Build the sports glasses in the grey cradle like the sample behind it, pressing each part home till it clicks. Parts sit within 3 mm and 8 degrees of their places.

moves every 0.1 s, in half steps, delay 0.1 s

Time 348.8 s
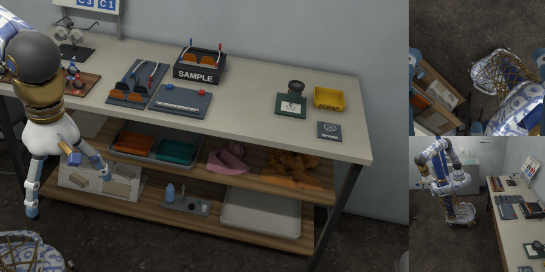C539 R444635379499600500402499482142t500418647i571541647m429541647e379567427

hold
B500499500
B498495500
B497490500
B495485500
B494480500
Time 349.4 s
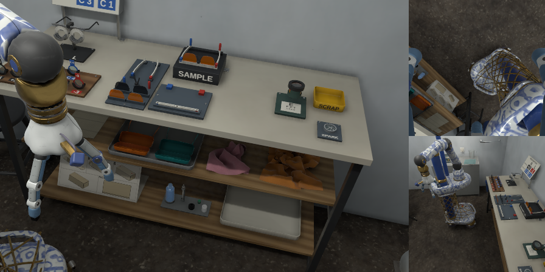C539 R446635379500600500402499482142t500418647i571541647m429541647e381567427

B492475500
B491471500
B490468500
R500500500 B490464500
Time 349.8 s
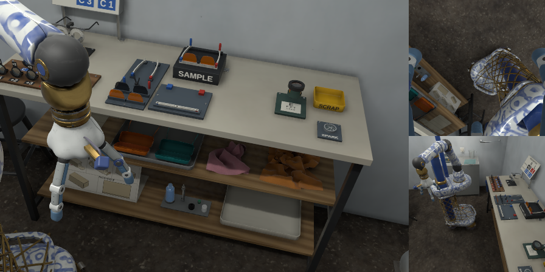C539 R454635378499600500402499482142t500418647i571541647m429541647e391567426

B489462501
B488460501
B487458500
B487457500
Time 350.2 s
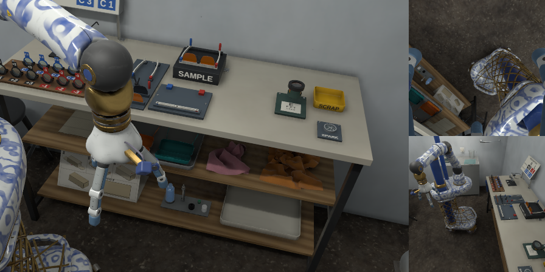C539 R473635376499600500402499482142t500418647i571541647m429541647e408567424

B487458500
B487458500
B487459500
B488460500
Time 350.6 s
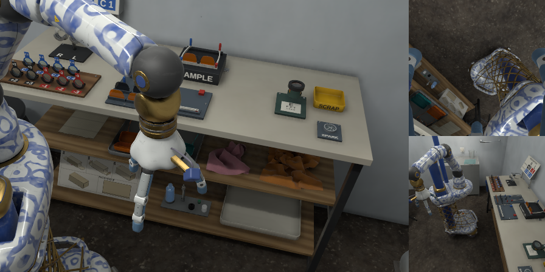C539 R491635374499600500402499482142t500418647i571541647m429541647e427567422

B489463500
B489466500
B490469501
B492473501
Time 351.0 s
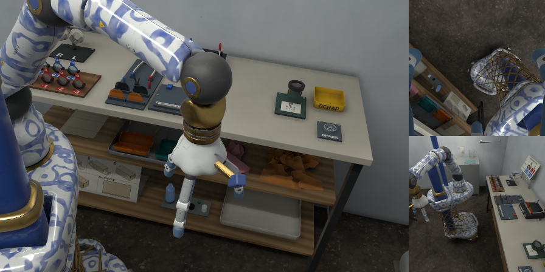C539 R508635372499600500402499482142t500418647i571541647m429541647e443567420

B494478500
B495482500
B496487500
B497492500
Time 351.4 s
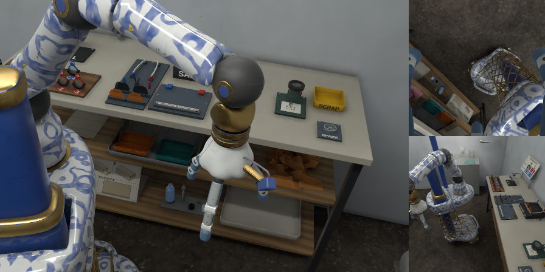C539 R519635371499600500402499482142t500418647i571541647m429541647e454567419

hold
hold
hold
hold
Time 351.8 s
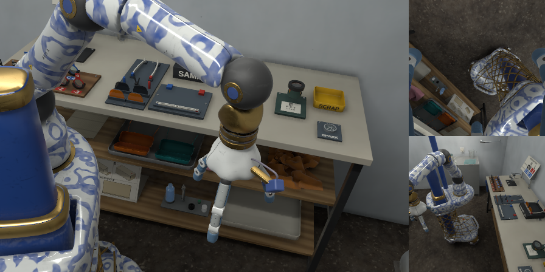C539 R521635371499600500402499482142t500418647i571541647m429541647e456567419

R501500503500498500500
R502500520500484500500t500506500i495497500m505497500
R503500539500468500500t500512500i490494500m510494500
R505500556501460498500t500511500i490494500m510494500
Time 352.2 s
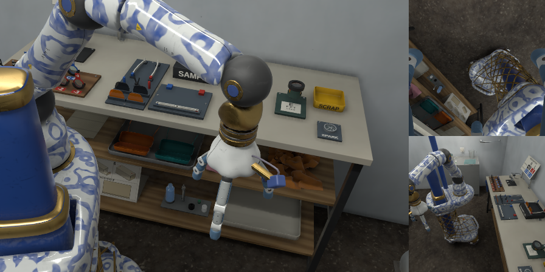C539 R521635372499600500403499477142t500419647i570540647m430540647e455566420

R504498565501460498500t500509499i491495499m509495499
R505500572500460500500t500506500i491495500m509495500
R504500574500460500500t500505500i490495500m510495500
R504500574501460498500t500506500i490494500m510494500
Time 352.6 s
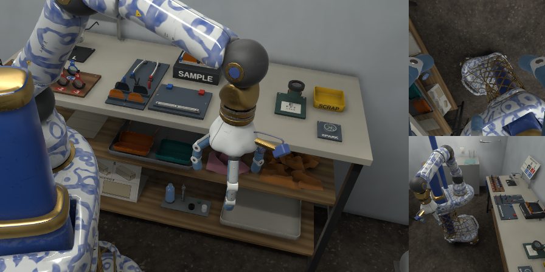C539 R522636387500600500416500446114t500434647i556532647m444532647e451563425

R501500574503460499500t500507500i490494500m510494500
R498500575503460499500t500508500i490494500m510494500
R498502575501460498500t500508500i490494500m510494500
R497502574500462500500t500508500i490494500m510494500
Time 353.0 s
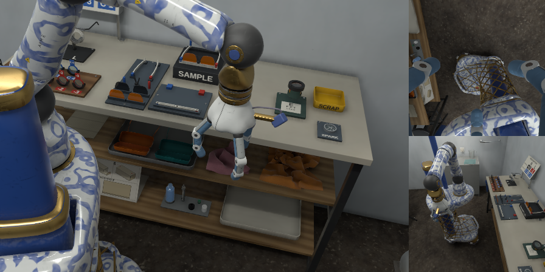C539 R522636403501600501435501424090t500442647i544525647m456525647e447560430

R497502574502460501500t500508500i490494500m510494500
R495502573502460501500t500509500i489494500m511494500
R492502574503460499500t500510500i489494500m511494500e482492508
R489504575503460499500t500512500i495497500m505497500
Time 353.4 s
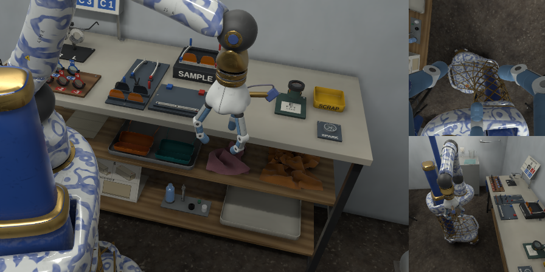C539 R521636419501600501460501408065t500452647i532518647m468518647e443558434

R490504573503460499500t500512500i496497500m504497500
R490502573503462499500t500512500i498499500m502499500
R488504574502462501500t500505498i491495497m509495497
R486504573502460501500t500518493i475486487m525486487
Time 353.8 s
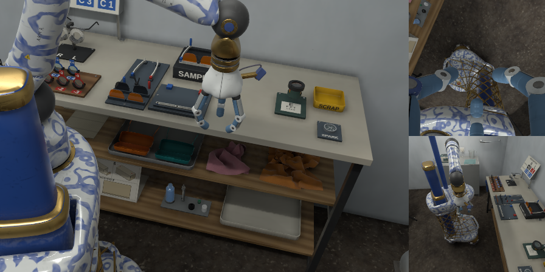C539 R519637435501600503488503401047t500467647i527515647m473515647e440556437

R486506573502460501500t500501500i499499500m501499500
R484504572503460499500t500512497i490494496m510494496
R482506572503460499500t500494504i514508506m486508506
R480506571502460501500t500496502
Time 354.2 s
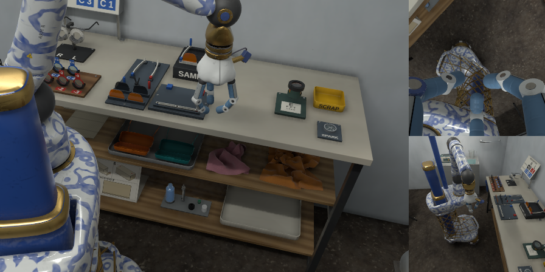C539 R515638450500600503518503402022t500476644i515508643m485508643e438555440

R480506571502460501500
R481506570502460501500
R478508570502460501500
R476508569502460501500
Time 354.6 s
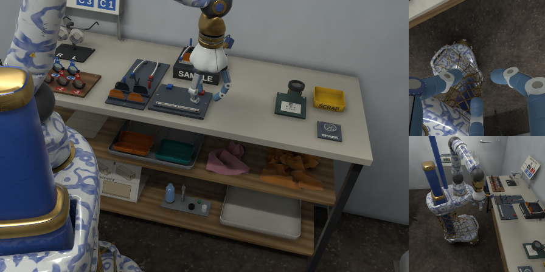C539 R511640463498600504543504410042t500471646i525514646m475514646e437555443

R476508569502460501500
R475508568502460501500e503502506
R475510568502462501500e506502506
R473510567502462501500
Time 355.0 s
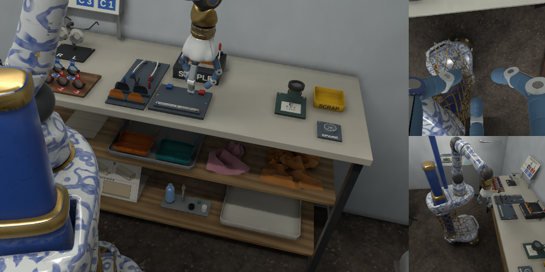C539 R506642478496600503568505427043t500470646i526515646m474515646e437555445

R470512568502460501500
R470512568502460501500
R468512567502460501500
R469512565502460501500
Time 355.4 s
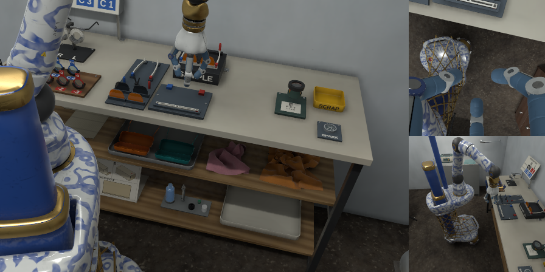C539 R499644494495600502588506452043t500470646i526515646m474515646e439556448

R468512564502460501500
R468514564502460501500
R465516565502460501500
R466516563502460501500
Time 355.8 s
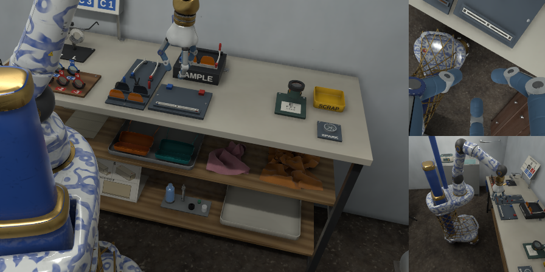C539 R492647508493600501598507481043t500470646i526515646m474515646e441558453

R464516562502460501500e520514521
R462518561502460501500
R462518561500460500500
R461520560500460500500
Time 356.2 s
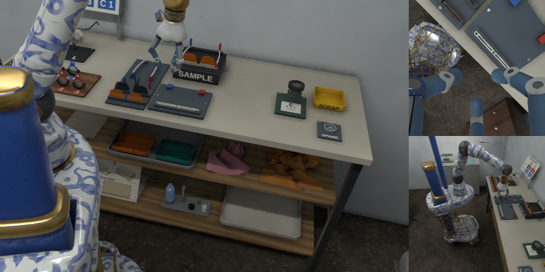C539 R484651521493600499599507510043t500470646i526515646m474515646e445561458

R461522560501460503500
R462522559502460501500
R460524558502462501500
R458526557500462500500
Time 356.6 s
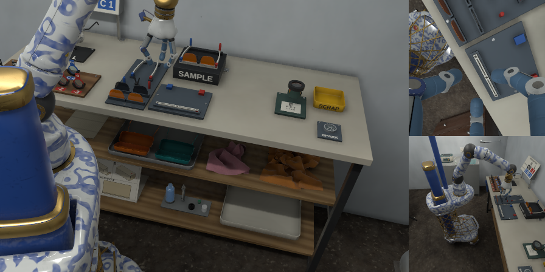C539 R476656534493600497592508539043t500470646i526515646m474515646e448565466

R459528555500460500500
R459530555502460501500e517530539
R461532552502460501500
R460536549500460500500
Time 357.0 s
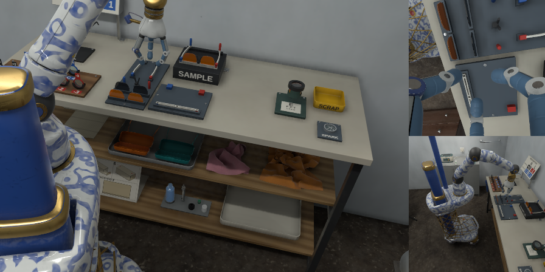C539 R468661544493600494579509561043t500470646i526515646m474515646e451571475

R460540549500460500500
R460544546500460500500
R465548540500460500500
R470548531500460500500
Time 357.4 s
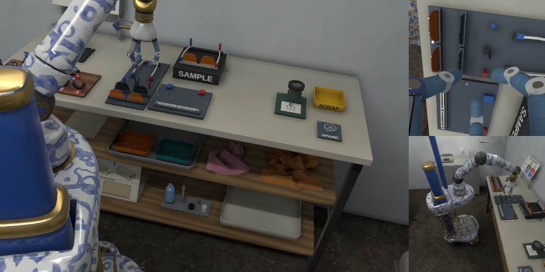C539 R460670554495600492557510581043t500470646i526515646m474515646e452578485

R476548526499460502500
R483544518502460501500
R490538510502464501500
R494530503500478500500e510520510
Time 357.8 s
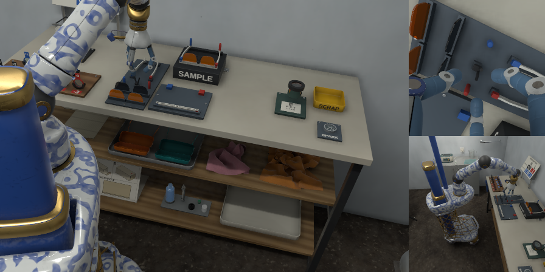C539 R454681560497599490528510596043t500470646i526515646m474515646e452585492

R497526501500492500500
R500516500
R500504500
hold
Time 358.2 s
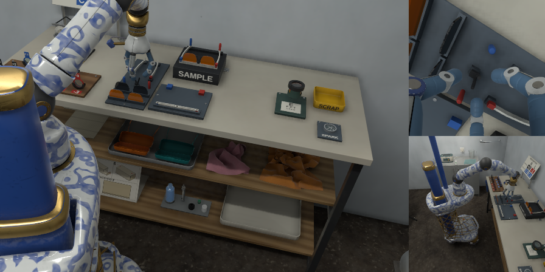C539 R454685561497599490521511597043t500470646i526515646m474515646e454589494

hold
R502514501499500497500t500503500i498499500m502499500
R502528504498500496500t500505500i496498500m504498500
R502522504
Rt500505500i496498500m504498500
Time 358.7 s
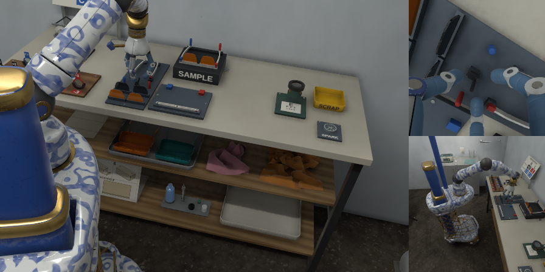C539 R454688561499599489521511597040t500473646i524514646m476514646e453590495

Rt500505500i496498500m504498500
Rt500505500i496498500m504498500
Rt500505500i496498500m504498500
Rt500505500i496498500m504498500
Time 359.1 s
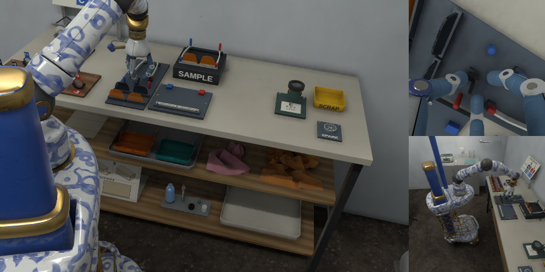C539 R454689561499599489521511597029t500479646i520512646m480512646e453591496

Rt500505500i496498500m504498500
Rt500505500i496498500m504497500
Rt500505500i496497500m504497500
Rt500505500i496497500m504497500
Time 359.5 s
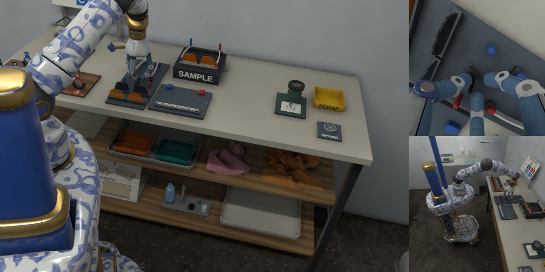C539 R454689561499599489521511597020t500484646i516510646m484510646e453591496

Rt500505500i496497500m504498500
Rt500505500i496498500m504498500
Rt500505500i496498500m504498500
Rt500501500i499500500m501499500
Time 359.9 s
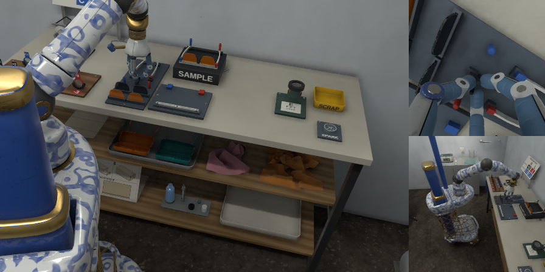C539 R454689561499599489521511597008t500490647i511506647m489507647e453591496

Rt500506496i492495495m508495495
R500498500t500512492i484490489m516490489
R500486500t500517489i479487485m521487485
R501470498i486490490m518488487
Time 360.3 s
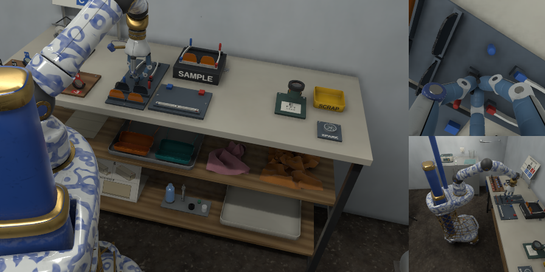C539 R454689561499599489521511597001t500492646i506505644m492506646e453591496

R509464492t500515491i487492490
R523464481
R544472463t500513493i490494493m515490489
R561482445t500510495i493495496m512491492
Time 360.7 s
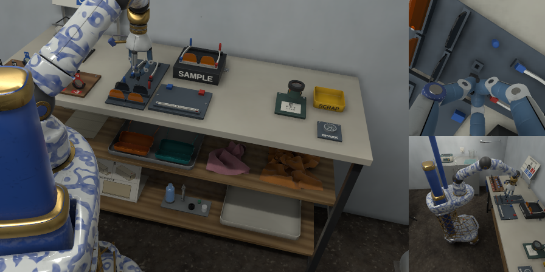C539 R455683560499599489521511597000t500493645i503502642m492506645e453587492

R575490434
R582496429i493495495e534484445
R585498429t500511494m513491492e534488445
R583498428e530490448
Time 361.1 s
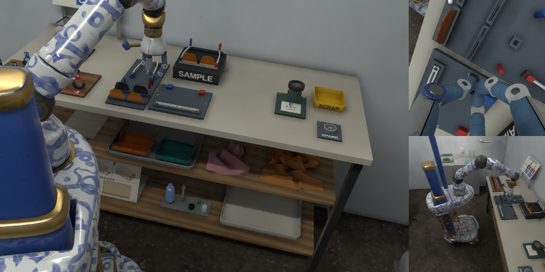C539 R471680547499599489521511597000t500492646i503502643m492506645e459582482

R576498433
R569498440m513491491
R554504455
R536512470
